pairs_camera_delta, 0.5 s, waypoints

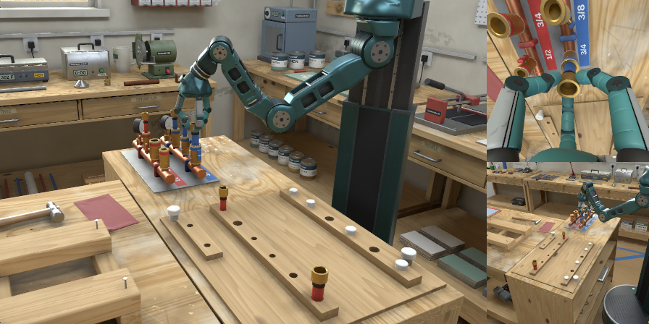R -146 -108 1406, -6 93 35, 98 12 -15, 23, tips 0 -18 151, 18 10 151, -18 10 151. Base. Camera 594, 3 -93 -37

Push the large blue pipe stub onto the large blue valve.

position x=-1 y=+9 z=+3 rotation rx=+0.1 ry=+0.3 rz=-0.7 grip=+1 thumb thumb_x=+0 thumb_y=+32 thumb_z=-21 index index_x=-38 index_y=-23 index_z=-33 middle middle_x=+38 middle_y=-23 middle_z=-33 | base forward=+0 left=+0 turn_left=+0.0
